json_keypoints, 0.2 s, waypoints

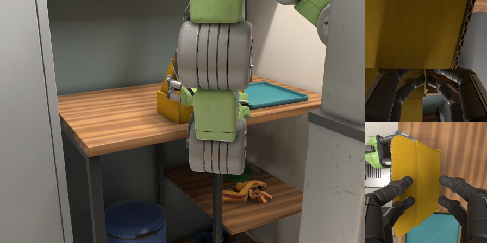R 599 -45 1044, -1 30 -95, 100 9 2, 39, tips 19 -27 146, 18 27 146, -18 27 146, -18 -27 146. L 563 51 909, 99 15 6, -14 99 -5, 0, tips 19 7 145, 18 -6 146, -18 -6 146, -18 6 146. Base. Camera -495 560 1183, 85 -43 -32, -45 -89 -1
{"right": {"points": [600.1, -81.2, 1158.2, 569.5, -47.8, 1043.3, 628.0, -42.2, 1044.4], "thumb": [18.7, -27.4, 146.3], "index": [18.4, 27.4, 146.2], "middle": [-18.4, 26.9, 146.3], "ring": [-18.4, -27.0, 146.4]}, "left": {"points": [444.3, 33.7, 901.7, 561.2, 61.3, 909.0, 564.1, 41.5, 910.0], "thumb": [18.5, 6.8, 145.5], "index": [18.4, -5.6, 145.9], "middle": [-18.4, -6.1, 145.6], "ring": [-18.4, 6.4, 145.6]}, "base": [0.0, 0.0, 0.000]}

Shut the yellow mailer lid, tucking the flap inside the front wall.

{"right": {"points": [593.0, -44.8, 1151.7, 556.5, -6.2, 1040.2, 614.8, -3.1, 1037.5], "thumb": [18.7, -27.8, 146.5], "index": [18.4, 27.5, 146.1], "middle": [-18.4, 27.0, 146.3], "ring": [-18.4, -27.1, 146.3]}, "left": {"points": [444.0, 33.6, 902.4, 561.0, 61.2, 909.3, 563.9, 41.4, 910.3], "thumb": [18.6, -17.6, 131.0], "index": [18.4, 26.4, 125.0], "middle": [-18.4, 25.8, 123.9], "ring": [-18.4, -26.5, 122.7]}, "base": [-0.6, -0.5, 0.000]}
